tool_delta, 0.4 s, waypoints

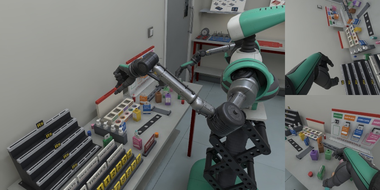R 284 700 1424, -16 85 -50, -95 2 32, 84, tips 15 -3 124, 21 97 125, 4 96 125, -12 97 122, -27 96 107. L -118 425 780, -69 72 -4, 5 -1 -100, 24, tips 15 -20 124, 15 -74 126, 6 -43 74, -10 -40 66, -22 -39 59. Base. Camera 1675, -2 51 86, 100 3 0

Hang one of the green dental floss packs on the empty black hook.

R499496537501500499499t500500500i500499500m500500500r500500500l500502500 L500500500500500500501t500500500i500500499m500499500r500500499l500500500 B500500500
